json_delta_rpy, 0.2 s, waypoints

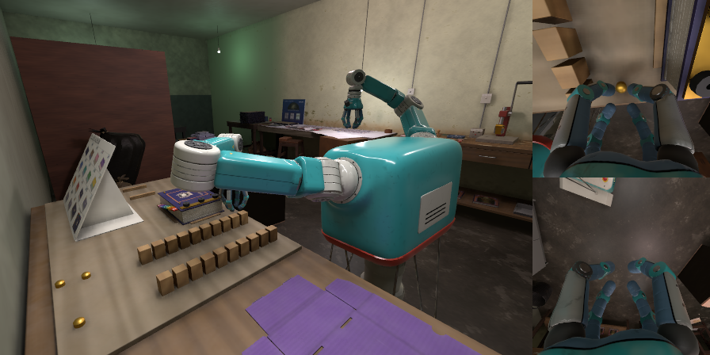R 389 -292 274, 0 -1 -100, 89 -46 0, 28, tips 0 -21 123, 21 0 123, 0 21 124, -21 0 123. L 353 376 54, -1 -1 -100, 74 67 -1, 27, tips 0 21 123, 20 0 123, 0 -20 123, -20 0 123. Base. Camera -369 755 410, 78 -56 -30, -59 -81 -1

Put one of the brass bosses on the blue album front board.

{"right": {"thumb": {"thumb_x": 0.0, "thumb_y": 0.0, "thumb_z": 0.2}, "index": {"index_x": -0.3, "index_y": 0.0, "index_z": -0.1}, "middle": {"middle_x": 0.0, "middle_y": -0.6, "middle_z": 0.0}, "ring": {"ring_x": -0.3, "ring_y": 0.0, "ring_z": 0.1}}, "left": {"position": {"x": -0.5, "y": -0.7, "z": -18.3}, "thumb": {"thumb_x": 0.0, "thumb_y": 0.2, "thumb_z": 0.0}, "index": {"index_x": 0.7, "index_y": 0.0, "index_z": 0.3}, "middle": {"middle_x": 0.0, "middle_y": -0.5, "middle_z": 0.2}, "ring": {"ring_x": 0.7, "ring_y": 0.0, "ring_z": 0.3}}, "base": {"forward": -0.2, "left": 0.0, "turn_left": 0.0}}
